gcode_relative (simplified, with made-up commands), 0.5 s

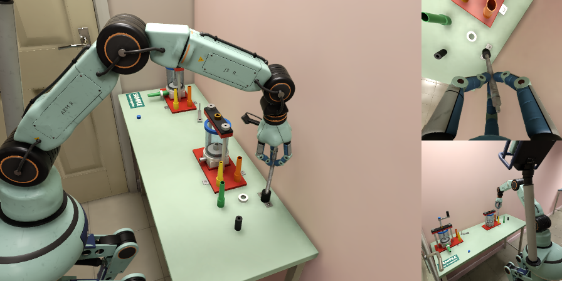R 587 -141 169, 15 1 -99, 99 1 15, 6, tips 0 -11 146, 10 6 146, -10 6 146. Base. Camera 158 -691 741, 31 73 -60, 93 -36 3

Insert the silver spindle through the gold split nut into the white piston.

G91 G1 X-0.6 Y0.3 Z56.5 A0.0 B0.0 C0.0 S10.0
